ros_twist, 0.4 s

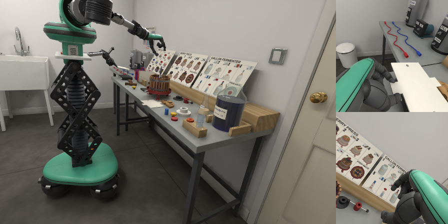R 467 -257 1147, 51 0 -86, 86 0 51, 32, tips 15 14 124, 15 79 125, 6 44 74, -10 40 66, -22 39 59. L 414 671 922, 68 0 -73, 1 -100 0, 13, tips 15 -26 124, 15 -64 125, 6 -44 63, -10 -42 56, -22 -42 51. Base. Camera -87 -1326 1184, 49 80 -35, 87 -49 10

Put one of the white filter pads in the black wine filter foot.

right_twist: {linear: {x: 0.000, y: 0.000, z: 0.000}, angular: {x: 0.00, y: 0.00, z: 0.00}}
right_gripper: {position: 0.032}
right_thumb: {thumb_x: 0.000, thumb_y: 0.000, thumb_z: 0.000}
right_index: {index_x: 0.000, index_y: 0.000, index_z: 0.000}
right_middle: {middle_x: 0.000, middle_y: 0.000, middle_z: 0.000}
right_ring: {ring_x: 0.000, ring_y: 0.000, ring_z: 0.000}
right_little: {little_x: 0.000, little_y: 0.000, little_z: 0.000}
left_twist: {linear: {x: 0.076, y: 0.001, z: -0.024}, angular: {x: 0.00, y: 0.00, z: 0.00}}
left_gripper: {position: 0.000}
left_thumb: {thumb_x: 0.000, thumb_y: 0.000, thumb_z: 0.000}
left_index: {index_x: 0.000, index_y: 0.000, index_z: 0.000}
left_middle: {middle_x: 0.000, middle_y: 0.000, middle_z: 0.000}
left_ring: {ring_x: 0.000, ring_y: 0.000, ring_z: 0.000}
left_little: {little_x: 0.000, little_y: 0.000, little_z: 0.000}
cmd_vel: {linear: {x: 0.000, y: 0.000}, angular: {z: 0.000}}
